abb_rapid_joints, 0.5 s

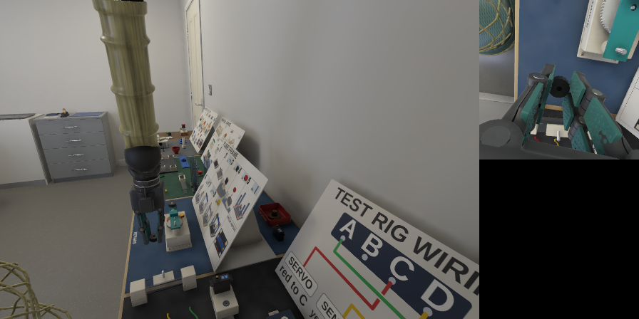R joints 137 18 4 134 -81 -17 8, 509 -263 99, -1 -1 -100, 90 -44 -1, 22. Torso joints 710. Camera 356 -850 520, 58 74 -34, 79 -61 1
MoveAbsJ [136.6,18.3,4.2,133.9,-81.3,-16.9,7.6], vmax, fine, tool0;
g_MoveTo 21.9;
Set_torso [709.8];

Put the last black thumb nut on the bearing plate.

MoveAbsJ [136.7,28.0,12.1,131.4,-78.7,-29.4,-49.4], vmax, fine, tool0;
g_MoveTo 13.3;
